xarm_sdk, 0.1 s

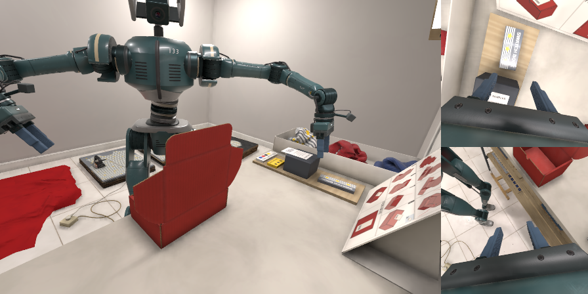R 415 -295 980, -1 58 -82, 96 24 15, 51. L 401 625 939, 16 13 -98, 63 -77 0, 71. Base. Camera 1040 65 1223, -91 21 -37, 20 98 7
right.set_servo_cartesian([415.0, -294.7, 979.7, 169.6, -33.9, 109.6])
right.set_gripper_position(395)
left.set_servo_cartesian([400.6, 625.1, 938.6, 179.9, -11.7, 39.4])
left.set_gripper_position(550)
base.move(0.0, 0.0, 0.0)

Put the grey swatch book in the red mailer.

right.set_servo_cartesian([415.1, -294.7, 979.6, 169.6, -33.9, 109.6])
left.set_servo_cartesian([404.6, 654.9, 939.6, 180.5, -12.0, 40.2])
left.set_gripper_position(573)
base.move(0.1, 0.0, 0.0)
